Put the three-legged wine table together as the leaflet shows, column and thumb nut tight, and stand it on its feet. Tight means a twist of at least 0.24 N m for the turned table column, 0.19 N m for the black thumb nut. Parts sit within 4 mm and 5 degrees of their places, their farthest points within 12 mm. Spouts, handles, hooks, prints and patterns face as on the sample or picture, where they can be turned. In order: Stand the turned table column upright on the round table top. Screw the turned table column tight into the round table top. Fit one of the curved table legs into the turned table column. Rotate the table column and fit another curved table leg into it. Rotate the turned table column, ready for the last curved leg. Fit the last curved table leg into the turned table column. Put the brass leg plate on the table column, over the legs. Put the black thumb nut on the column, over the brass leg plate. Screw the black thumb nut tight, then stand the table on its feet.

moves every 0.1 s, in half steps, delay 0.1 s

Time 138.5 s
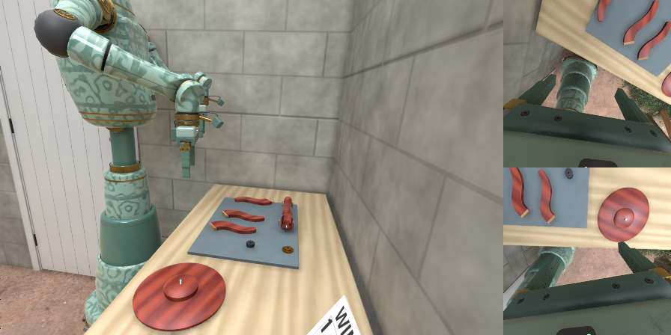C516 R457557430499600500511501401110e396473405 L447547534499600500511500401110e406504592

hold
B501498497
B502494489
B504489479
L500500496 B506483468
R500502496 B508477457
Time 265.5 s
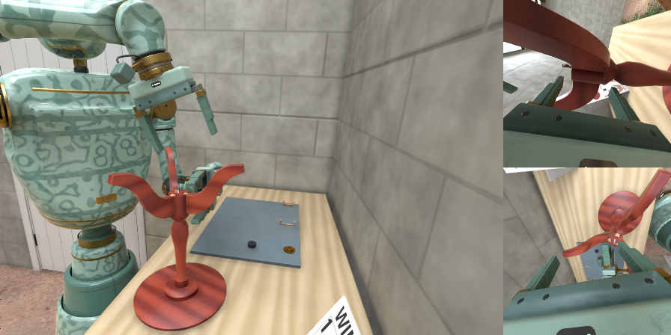C516 R470526377535594505407534510110e379479361 L469564389490500401510599499084e428592490

L500498512
L502498513
L501498514
L499496513
L500496512
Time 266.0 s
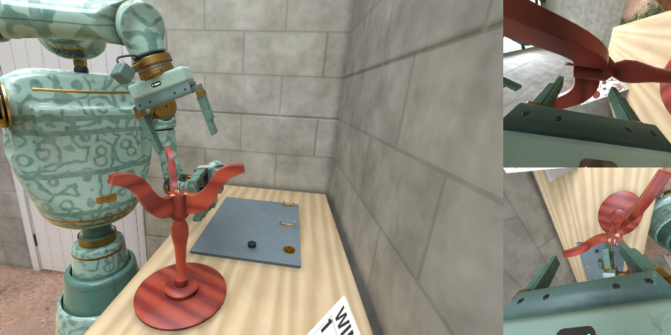C516 R470526377535594505407534510110e379479361 L469563392490500401510599499084e429592493

hold
hold
hold
R499496490498498492460 L503502515501500498480
R500492475496496482460 L510506535504500497500
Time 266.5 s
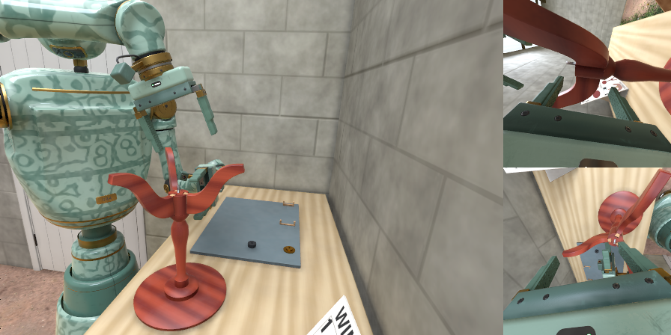C516 R470526377535593505407535509110e379479361 L470563393490500401510599499084e429592494

R500486452494494467460 L525516562509498496500e513498551
R495482431491492451466 L542526581516496493500e525492567
R487480413488490443500 L562542585528496486500e545482576
R480478401487490442500 L580554582540496481500e565470573
R472482402485494448500 L595564572551496478500e581460559
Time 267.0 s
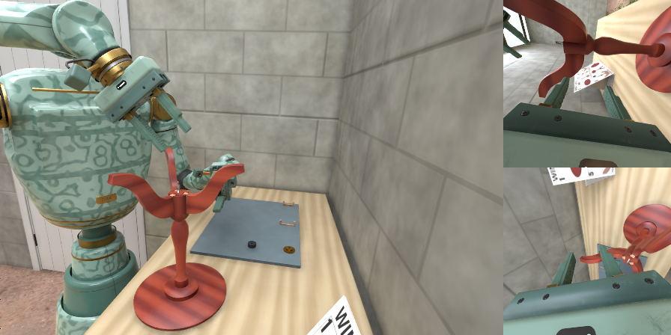C516 R469522360568574502426568499046e363483347 L480570411493517402518597515064e435590509

R468488413488498459500 L603568562559496476500e593452543
R472494436491500475500 L606570552565498474500e599444523
R481496457493500487500 L605570545569498475500e598440500
R491498479498500495500 L606568541574500475500e594438479
L603568537574504478500e584440456
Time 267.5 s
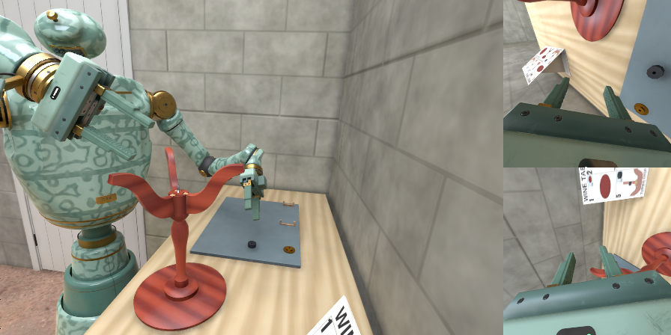C516 R462520343585553499447584491046e344494336 L508589426504567426536568564064e458577518

L599572537574506482500e570446436
L591574537573506484500e556456421
L578578532564506488500
L563576526553506491500
L540562518536506493500
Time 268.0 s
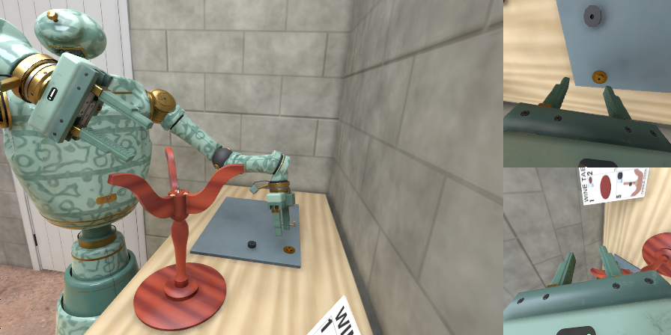C516 R462520342585553499447585492046e343495336 L532609436513597479546513588064e475565501

L522544510521504496500
L506524501
L499508497
hold
hold
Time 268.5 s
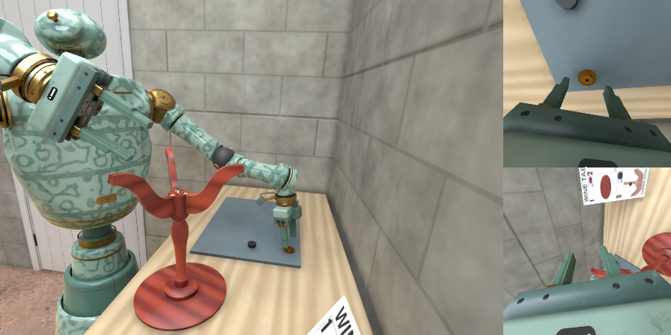C516 R462520342585553499447585492046e343495336 L537617438515599492548500587064e477562492

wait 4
L498500499
hold
hold
hold
L500500500500500500467
L500504500
L500508500
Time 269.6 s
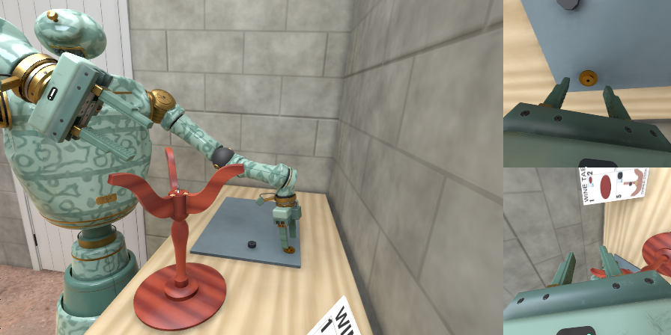C516 R462520342585553499447585492046e343495336 L537617438515599492548500587049e477562492

L500508500
L502508501
L502508501
L500508500
L500508500
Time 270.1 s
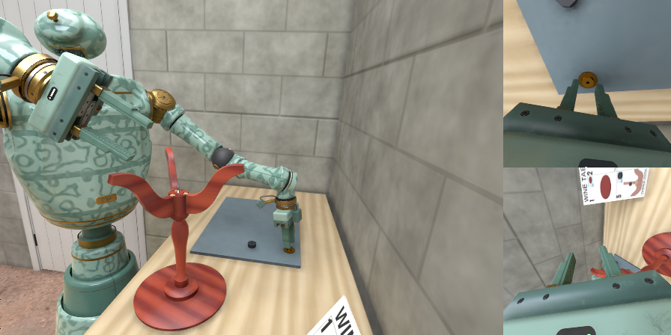C516 R462520342585553499447585492046e343495336 L537619438515599492548500587031e477562491

L500508500
L500508500
L499508502
L499510502
L499510502
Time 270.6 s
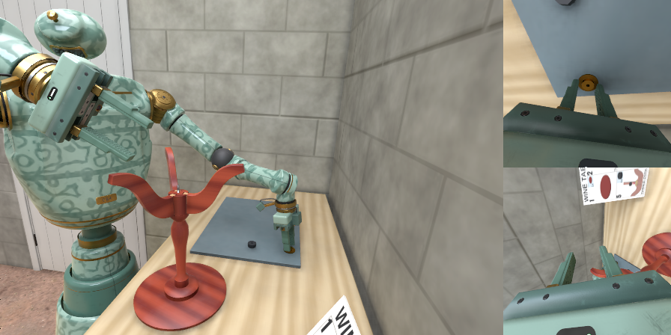C516 R462520342585553499447585492046e343495336 L537622437515599492548500587031e476563491

L500510500
L500510500
L499498502
hold
hold
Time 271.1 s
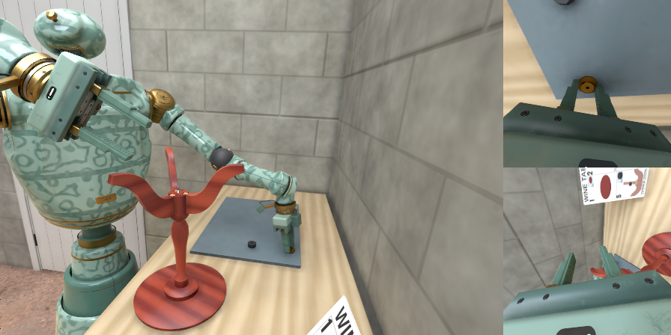C516 R462520342585553499447585492046e343495336 L537623437515599492549500587031e476563490

hold
hold
L500500500
L500500500500500500469
hold
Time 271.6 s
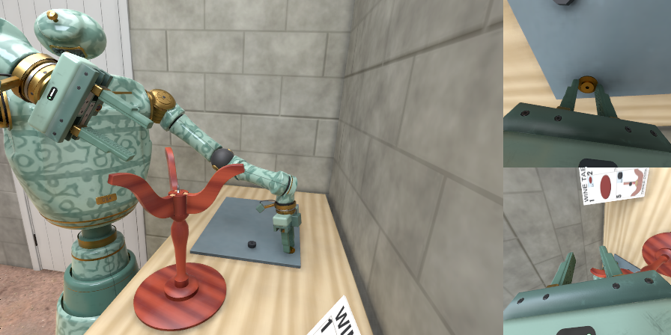C516 R462520342585553499447585492046e343495336 L537623438515599492548500587031e476563491

hold
hold
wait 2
L497476501
L494450499
L486418497
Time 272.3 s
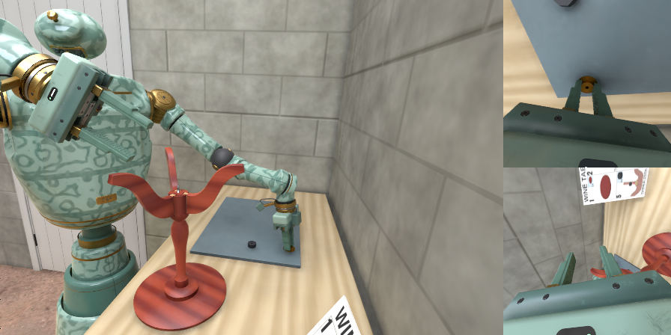C516 R462520342585553499447585492046e343495336 L537620438515598492548500587021e476563491

L472394493498502499500
L452382491497508498500
L436384487493514496500
L420390483490522494500
L409398479487528495500
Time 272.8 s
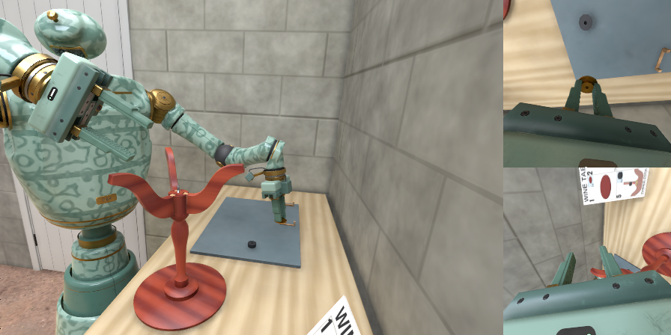C516 R462520342585553499447585492046e343495336 L524590434518597485557502582021e479560501

L400406474485532494500
L397410467486534492500
L394414459488532493500
L396416453491528495500
L399416448495522497500e529448452
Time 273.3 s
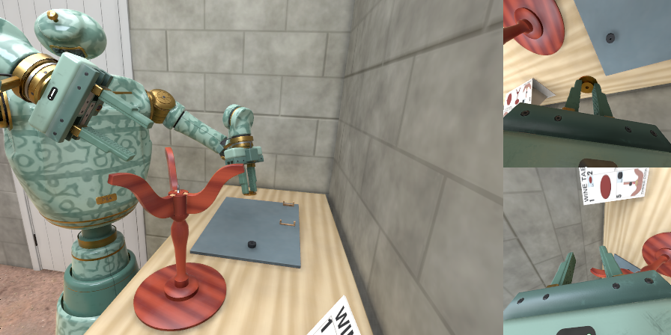C516 R462520342585553499447585492046e343495336 L497567425519593469577505563021e483553503

L399416443498516499500e531434433
L403418436504510500500
L406422431510502503500
L410430424514492508500
L412444419517486510500
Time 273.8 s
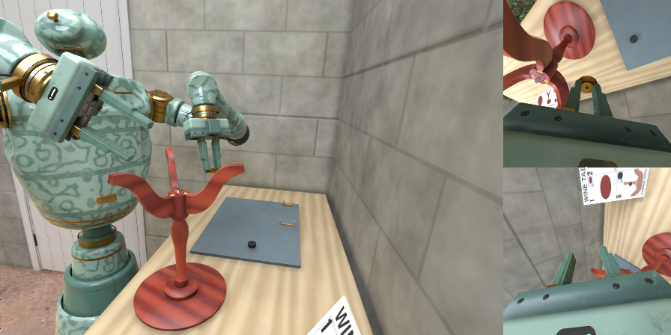C516 R462520342585553499447585492046e343495336 L475548410517595472581503558021e489535486

L420474421517484510500e474410396
L432502430516482509500e465446411
L452520450509486508500
L471524470
L486518488502498501500
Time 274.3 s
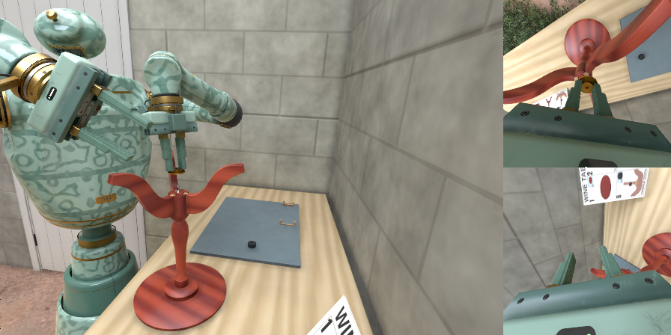C516 R462520342585553499447585492046e343495336 L459546393513598487573500569021e483516462

hold
hold
hold
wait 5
L501498503
hold
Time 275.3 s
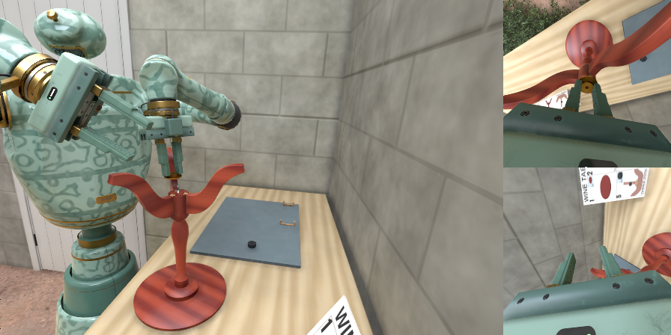C516 R462520342585553499447585492046e343495336 L458548392513598488572499569021e482517460

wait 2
L501500498
L505500496
L506500494499500502500
L506500494
L507502495
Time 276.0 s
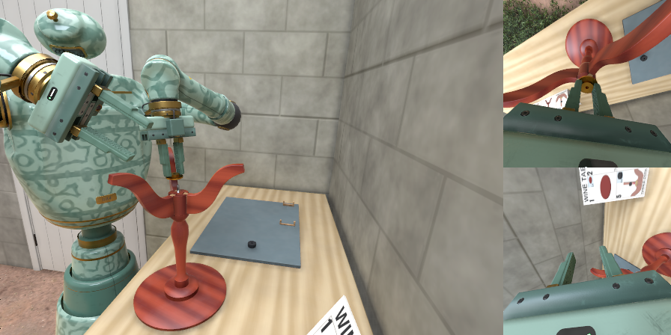C516 R462520342585553499447585492046e343495336 L459548392512599488572500569021e482518459

L507502495
L507500495
L506500494
L506500494
L506502494
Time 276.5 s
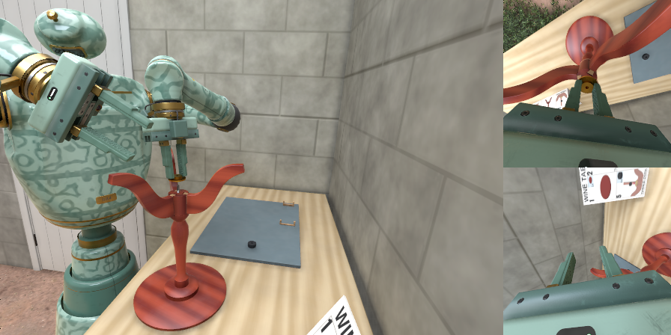C516 R462520342585553499447585492046e343495336 L461549390512599488572500569021e481519459

L504502497
L500504500
L499504502
L499504502
hold
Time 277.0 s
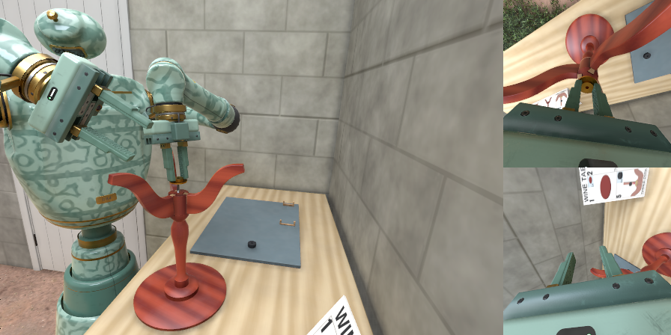C516 R462520342585553499447585492046e343495336 L462550389512599487572500569021e481520458

L500500500
hold
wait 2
L499500502
L499504502
L501506503
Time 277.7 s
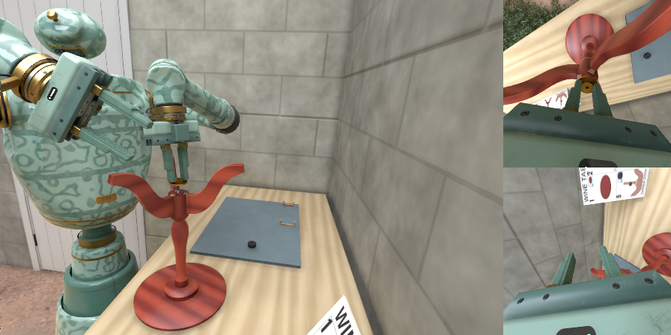C516 R462520342585553499447585492046e343495336 L462551389512599487572500569021e481521458

L499508502
L499508502
L500510500
L500514500
L500500500500500500500
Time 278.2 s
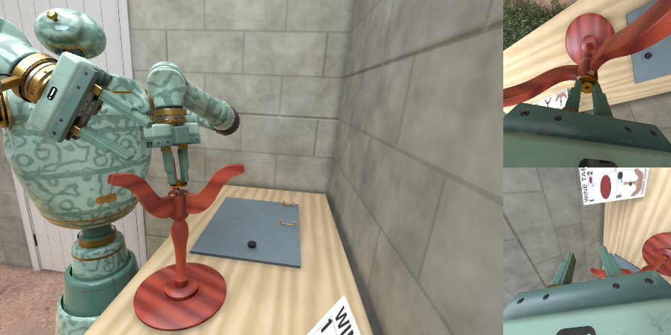C516 R462520342585553499447585492046e343495336 L462552389512598487572500569021e481522459

L500500500502500501500
hold
hold
hold
hold
hold
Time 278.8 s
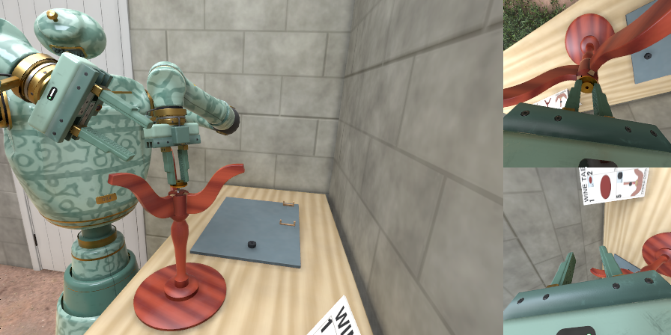C516 R462520342585553499447585492046e343495336 L462552389512599487572500569021e481522459

L501500498502500501500
L503500499
L504500500
hold
L504500505
L502500505
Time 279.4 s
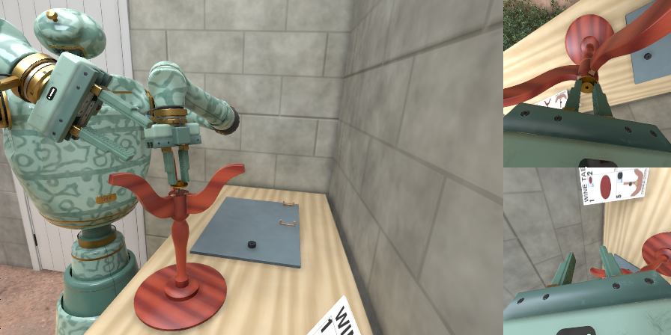C516 R462520342585553499447585492046e343495336 L462552389511599488572500569021e481521458

L500500504501500498500
L497500505
L495500504
L495500502
hold
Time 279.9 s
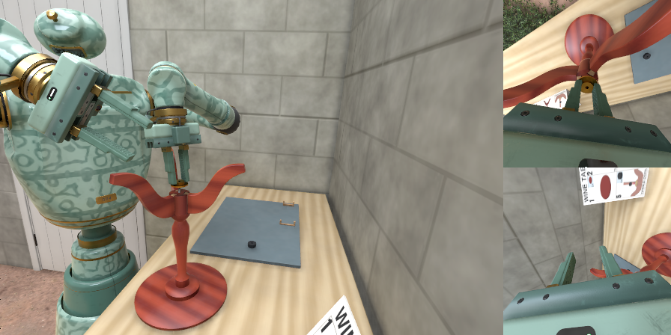C516 R462520342585553499447585492046e343495336 L462552389512599488572500569021e481521459

L497500498
L497500496
L499500497
L499500497
L501500498
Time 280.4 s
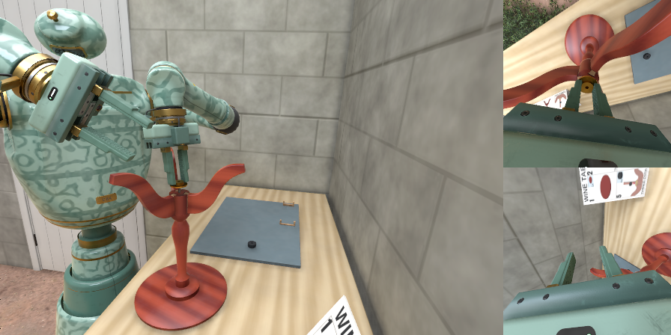C516 R462520342585553499447585492046e343495336 L462552389512599489572499569021e481521458

L503500499
L502502501
L498502503
L498502503
L499500502
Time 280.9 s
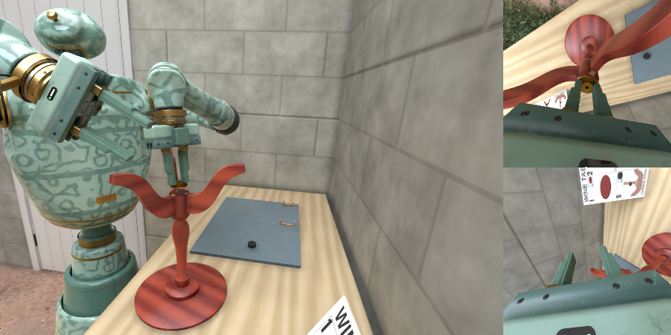C516 R462520342585553499447585492046e343495336 L462552389512599489572500569021e481521458

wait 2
L499502502
L499506502
L499510502
L500510500
L500510500
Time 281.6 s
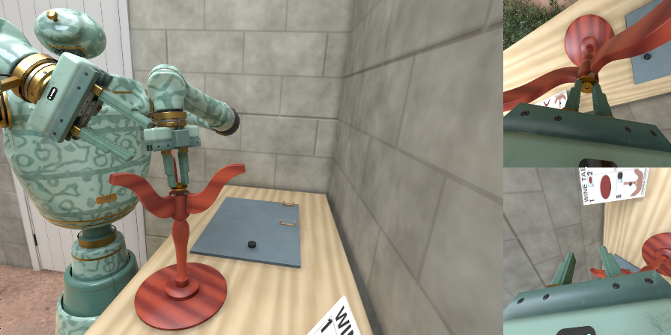C516 R462520342585553499447585492046e343495336 L462554389512599489572500569021e481522459

L499510502
L499510502
L499510502
L499508502
hold
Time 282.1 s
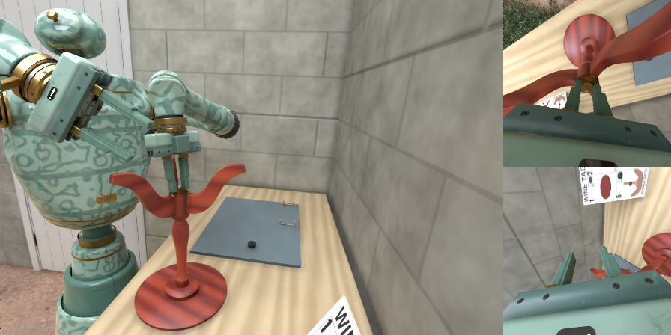C516 R462520342585553499447585492046e343495336 L462556389512599488572500569021e481525459

hold
L500500500
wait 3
L499500502500500500522
hold
hold
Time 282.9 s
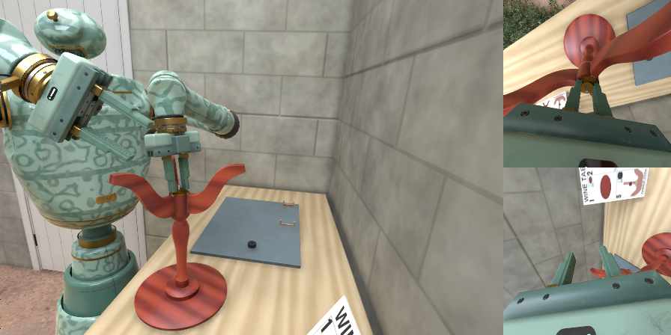C516 R462520342585553499447585492046e343495336 L462556389512599488572500569030e481525459

hold
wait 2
L500496500
L499494502
L497486501
L499476502
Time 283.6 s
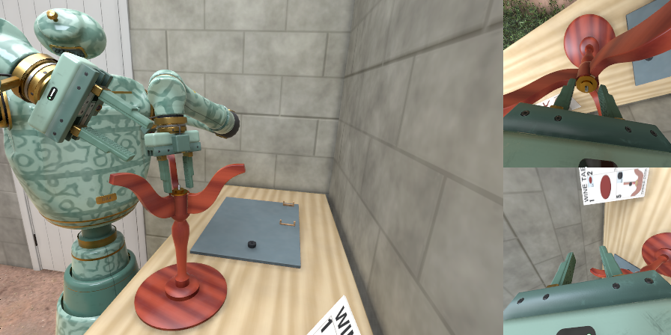C516 R462520342585553499447585492046e343495336 L462556389512599489572500569043e481524459

L503460504
L509450509
L524446523498496503500
L540452539496492507500
L557484555491480516500
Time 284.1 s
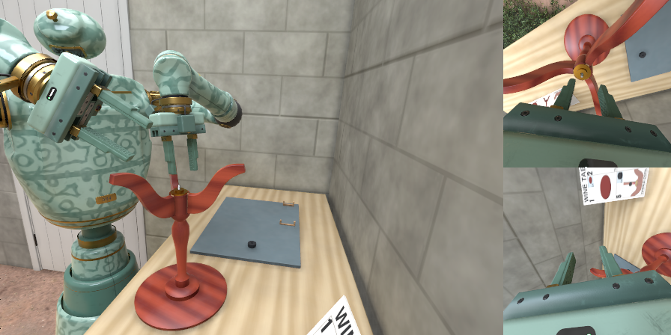C516 R462520342585553499447585492046e343495336 L465545392510599488571501570043e483516461

L568522563487466523500e536548591
L569560564485452531500
L563584563486444533500
L557598562494438531500
L553602562502434524500
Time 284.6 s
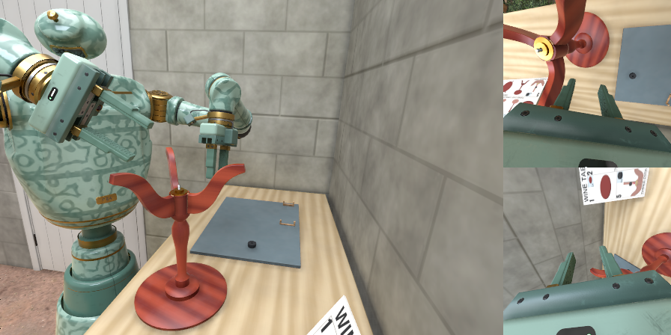C516 R462520342585553499447585492046e343495336 L482557408494597477536524590043e490528485

L551606561512432516500
L550610562518432508500
L549612564525432500500
L546612565531432490500e489530519
L544608561533436477500
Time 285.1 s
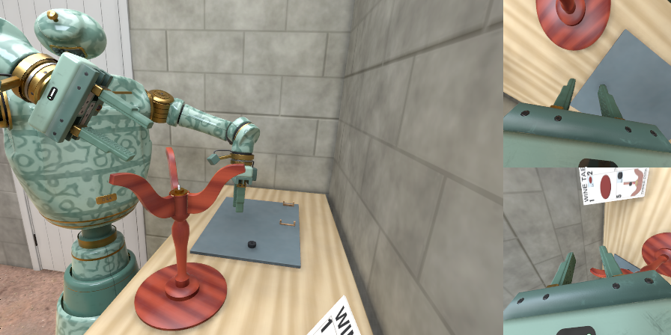C516 R462520342585553499447585492046e343495336 L495585425497599488474511596043e489539502

L538606558534440471500
L535602552532446467500
L530596544528456467500
L521574532518472476500
L513548519511486485500
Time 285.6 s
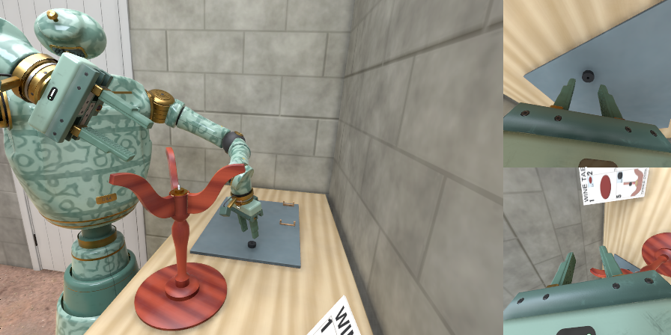C516 R462520342585553499447585492046e343495336 L505613439521596520432499574043e486548499

L505522507505494491500
L501506503502498497500
hold
hold
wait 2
L500504500500500500512
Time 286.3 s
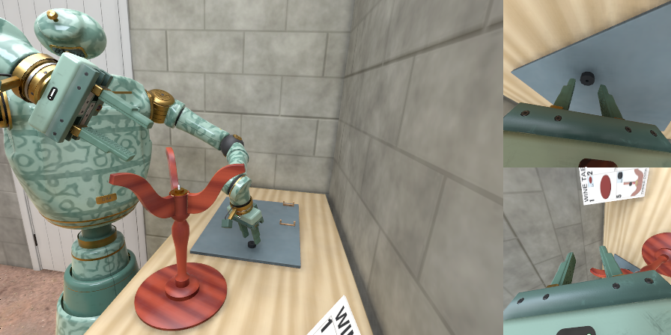C516 R462520342585553499447585492046e343495336 L506617441524594524429500571043e484550497

L502512501
L502518501
L500520500
L499518502
L499512502
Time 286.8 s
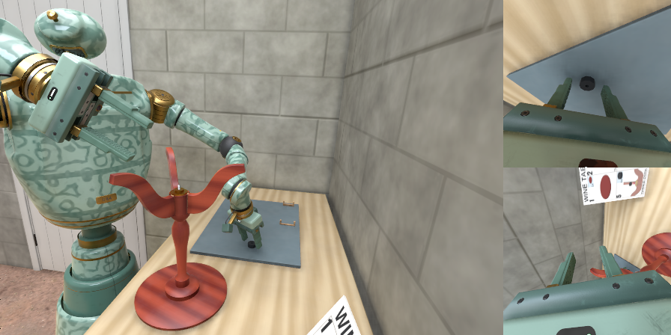C516 R462520342585553499447585492046e343495336 L506621441524594524429500571055e484552497

L499506502
hold
L500500500
hold
L500498500500500500460
L500498500500500500460
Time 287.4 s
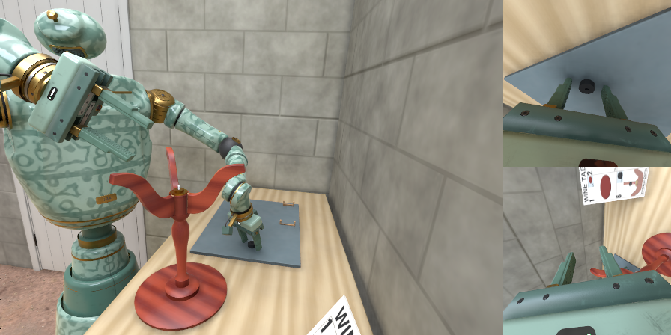C516 R462520342585553499447585492046e343495336 L506622441524594524429500571055e483553496

L499498502500500500460
L499500502500500500490
L499500502500500500490
L500500500500500500490
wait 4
L498482499
L498460499500502500500
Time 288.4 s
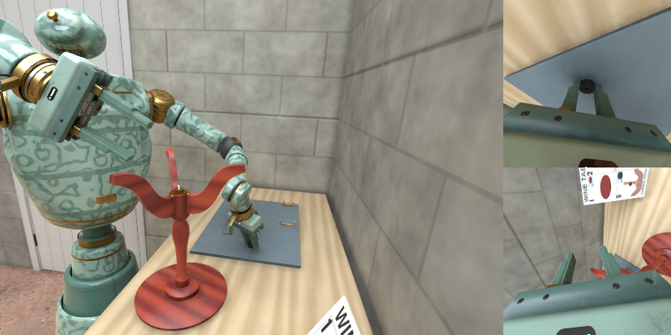C516 R462520342585553499447585492046e343495336 L506622441524594524429500571027e483552497

L493426496499506502500
L486400492499514502500
L476384486498526503500
L464378478498538508500
L453380469498552508500
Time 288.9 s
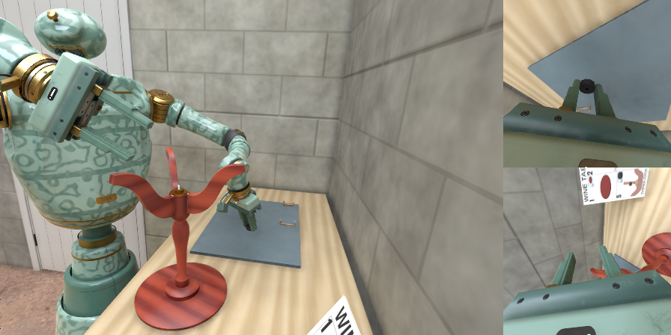C516 R462520342585553499447585492046e343495336 L502599438526595519440500580027e488541500

L442384461496562507500
L436390450497566505500
L432396441496568503500
L430402433498564499500
L432404430497560496500e500458431
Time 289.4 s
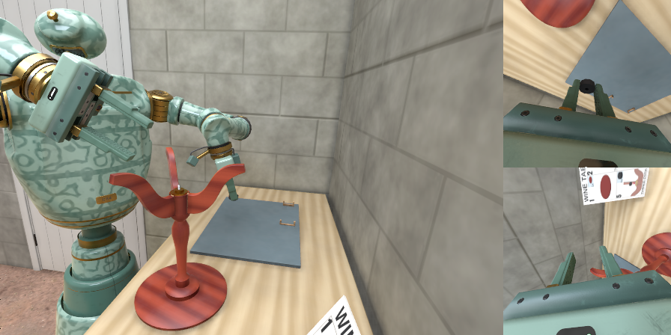C516 R462520342585553499447585492046e343495336 L487571426527596500493502600027e491528492

L435406424498554495500e492454420
L437410421499546493500e486448414
L438418415499538493500e477434409
L437432412499532493500e471438413
L444462416499522493500e462464412
